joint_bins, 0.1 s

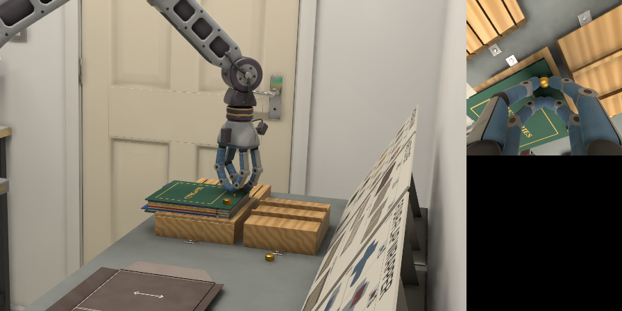R joints 57 49 85 0 47 58, 604 -543 909, 0 0 -100, -43 -90 0, 11, tips 18 -13 146, 18 14 146, -18 5 145, -18 -5 145. Torso joints 461. Camera -889 -939 1304, 94 26 -21, 27 -96 4

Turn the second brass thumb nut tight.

128 128 128 128 128 134 0 128 128 128 127 128 128 128 128 128 128 128 128 128
